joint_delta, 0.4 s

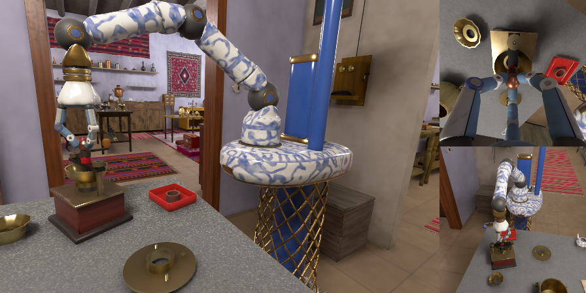R joints 16 45 23 70 -16 68 -169, 625 -30 1009, -1 2 -100, -100 9 1, 19, tips 0 -17 146, 14 9 146, -16 9 146. Torso joints 573. Base. Camera 641 644 1140, -52 -83 -22, -85 53 4

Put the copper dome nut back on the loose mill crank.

R459492425497556495827485t500516492i482487489m518488489 B500500500
